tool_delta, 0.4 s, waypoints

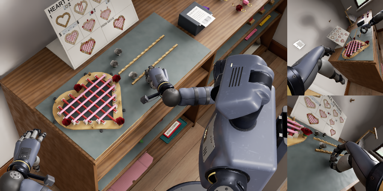R 115 1587 1147, -15 88 45, -28 -48 83, 26, tips 15 27 124, 23 68 126, 6 68 125, -10 40 66, -22 39 60. L -270 1373 684, 8 91 40, -8 40 -91, 96, tips 15 12 123, 21 -106 124, 4 -106 125, -13 -107 122, -28 -104 102. Camera 1621, 5 83 56, 100 -5 0

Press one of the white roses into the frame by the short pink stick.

R515511468499500499483t501512496i499495498m500496498r500500497l501501498 L499499500
